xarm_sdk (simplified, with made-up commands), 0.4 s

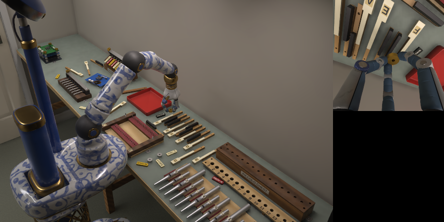R 588 100 100, 8 3 -100, 1 100 4, 17, tips 0 -10 147, 25 16 149, -8 3 147. Base. Camera -340 -1138 1153, 48 67 -57, 81 -59 -2
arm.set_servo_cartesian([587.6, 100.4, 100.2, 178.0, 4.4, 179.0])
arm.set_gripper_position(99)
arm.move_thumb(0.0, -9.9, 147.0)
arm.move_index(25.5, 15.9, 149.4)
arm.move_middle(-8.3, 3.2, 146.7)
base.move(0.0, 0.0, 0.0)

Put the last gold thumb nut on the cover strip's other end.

arm.set_servo_cartesian([519.8, 172.7, 105.2, 177.5, 2.6, 201.8])
arm.set_gripper_position(4)
arm.move_thumb(0.0, -4.0, 143.8)
arm.move_index(16.3, 10.8, 147.4)
arm.move_middle(-3.3, 3.9, 144.3)
base.move(0.1, -0.1, 0.0)
